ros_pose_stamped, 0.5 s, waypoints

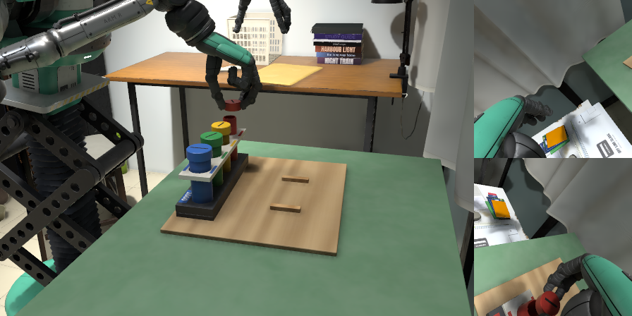R 510 -163 147, 0 -1 -100, 85 52 -1, 23, tips 16 28 124, 25 67 125, 5 66 124, -10 42 56, -22 42 51. L 494 154 240, 0 0 -100, -100 0 0, 96, tips 15 12 123, 21 -106 124, 4 -106 125, -13 -107 122, -28 -104 102. Camera 736 -928 378, -25 88 -40, 96 26 -3
right_pose: {position: {x: 0.5099, y: -0.1634, z: 0.1474}, orientation: {x: -0.489, y: -0.872, z: 0.004, w: 0.000}}
right_gripper: {position: 0.0229}
right_thumb: {thumb_x: 0.0156, thumb_y: 0.0282, thumb_z: 0.1239}
right_index: {index_x: 0.0247, index_y: 0.0665, index_z: 0.1250}
right_middle: {middle_x: 0.0052, middle_y: 0.0657, middle_z: 0.1243}
right_ring: {ring_x: -0.0104, ring_y: 0.0423, ring_z: 0.0563}
right_little: {little_x: -0.0219, little_y: 0.0422, little_z: 0.0510}
left_pose: {position: {x: 0.4942, y: 0.1537, z: 0.2404}, orientation: {x: 0.707, y: -0.707, z: 0.000, w: 0.001}}
left_gripper: {position: 0.0960}
left_thumb: {thumb_x: 0.0151, thumb_y: 0.0120, thumb_z: 0.1231}
left_index: {index_x: 0.0211, index_y: -0.1057, index_z: 0.1242}
left_middle: {middle_x: 0.0040, middle_y: -0.1062, middle_z: 0.1253}
left_ring: {ring_x: -0.0125, ring_y: -0.1068, ring_z: 0.1216}
left_little: {little_x: -0.0281, little_y: -0.1044, little_z: 0.1022}

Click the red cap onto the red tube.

right_pose: {position: {x: 0.5028, y: -0.1585, z: 0.1395}, orientation: {x: -0.488, y: -0.873, z: 0.004, w: 0.003}}
right_gripper: {position: 0.0080}
right_thumb: {thumb_x: 0.0185, thumb_y: 0.0573, thumb_z: 0.1126}
right_index: {index_x: 0.0219, index_y: 0.0506, index_z: 0.1200}
right_middle: {middle_x: 0.0052, middle_y: 0.0520, middle_z: 0.1185}
right_ring: {ring_x: -0.0106, ring_y: 0.0425, ring_z: 0.0562}
right_little: {little_x: -0.0211, little_y: 0.0414, little_z: 0.0514}
left_pose: {position: {x: 0.4944, y: 0.1535, z: 0.2404}, orientation: {x: 0.707, y: -0.707, z: 0.000, w: 0.000}}
